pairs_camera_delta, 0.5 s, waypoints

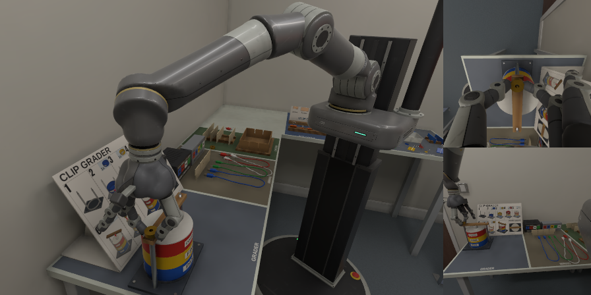R -154 176 566, -6 91 41, -95 -18 27, 22, tips 0 -24 175, 30 103 173, 0 22 178, -30 95 176. Base. Camera 601, 5 -91 -42

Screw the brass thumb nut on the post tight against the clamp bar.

position x=+0 y=-2 z=-1 rotation rx=-0.1 ry=+0.8 rz=+0.3 grip=+16 thumb thumb_x=+0 thumb_y=-10 thumb_z=+0 index index_x=+0 index_y=+6 index_z=-4 middle middle_x=+0 middle_y=+10 middle_z=+0 ring ring_x=+0 ring_y=+9 ring_z=-4 | base forward=+0 left=+0 turn_left=+0.0
